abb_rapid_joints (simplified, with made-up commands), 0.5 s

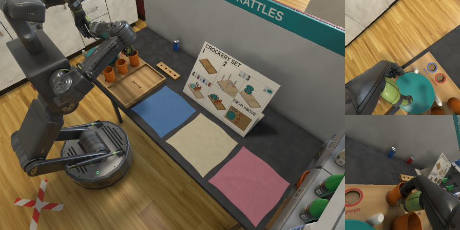R joints 112 -1 -110 103 -104 99 -47, 441 13 898, 10 -11 -99, 83 -54 14, 0, tips 15 39 124, 24 56 125, 7 53 125, -10 43 56, -22 42 51. L joints 92 69 -68 130 103 -103 157, 350 228 969, 11 -64 -76, 1 -77 64, 67, tips 15 -6 125, 21 -88 125, 4 -88 125, -12 -88 122, -27 -90 109. Torso joints 322. Base. Camera -18 -945 1753, 37 44 -82, 77 -64 0
T_ROB_R: MoveAbsJ [111.7,-1.1,-110.4,103.0,-104.0,98.5,-46.6], v10, fine, tool0;
T_ROB_R: g_MoveTo 0.2;
T_ROB_R: Set_thumb [15.4,38.9,124.3];
T_ROB_R: Set_index [23.7,55.5,124.7];
T_ROB_R: Set_middle [6.8,52.7,124.7];
T_ROB_R: Set_ring [-9.9,42.5,56.2];
T_ROB_R: Set_little [-21.7,41.6,51.1];
T_ROB_L: MoveAbsJ [91.5,68.8,-67.8,129.9,102.7,-102.9,157.2], v10, fine, tool0;
T_ROB_L: g_MoveTo 66.7;
T_ROB_L: Set_thumb [15.0,-6.3,124.6];
T_ROB_L: Set_index [21.1,-87.8,125.2];
T_ROB_L: Set_middle [4.5,-88.0,125.4];
T_ROB_L: Set_ring [-12.1,-88.0,121.5];
T_ROB_L: Set_little [-27.1,-90.5,108.8];
Set_torso [322.0];
Set_base [0.0,0.0,0.0];

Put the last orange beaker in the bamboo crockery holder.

T_ROB_R: MoveAbsJ [111.3,-0.4,-110.1,102.8,-103.8,97.7,-47.4], v10, fine, tool0;
T_ROB_R: g_MoveTo 0.0;
T_ROB_R: Set_thumb [13.4,54.9,118.3];
T_ROB_R: Set_index [22.9,51.4,123.1];
T_ROB_R: Set_middle [4.8,42.4,118.6];
T_ROB_R: Set_ring [-10.1,42.8,56.0];
T_ROB_R: Set_little [-21.0,40.7,51.8];
T_ROB_L: Set_thumb [15.1,-5.6,124.6];
T_ROB_L: Set_index [21.0,-87.8,125.3];
T_ROB_L: Set_ring [-12.1,-88.2,121.5];
T_ROB_L: Set_little [-27.7,-90.0,108.9];
Set_base [0.0,-0.1,0.0];
